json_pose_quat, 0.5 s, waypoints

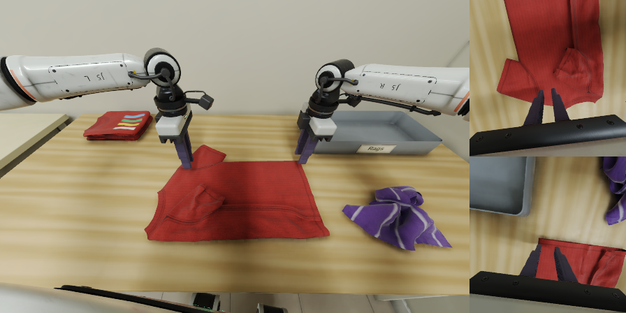R 563 -155 58, 0 0 -100, -99 -14 0, 34. L 457 204 87, -6 -1 -100, -99 -14 6, 19. Base. Head 9 46. Camera 150 12 449, 69 10 -72, 15 -99 0
{"right": {"position": [0.563, -0.155, 0.058], "rotation": [0.000, 0.756, -0.655, 0.000], "gripper": 0.034}, "left": {"position": [0.457, 0.204, 0.087], "rotation": [0.022, 0.755, -0.655, -0.020], "gripper": 0.019}, "base": [0.000, 0.000, 0.000], "head": [0.150, 0.798]}

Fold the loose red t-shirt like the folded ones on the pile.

{"right": {"position": [0.565, -0.155, 0.054]}, "left": {"position": [0.530, 0.204, 0.077], "rotation": [0.006, 0.756, -0.655, -0.005], "gripper": 0.032}}
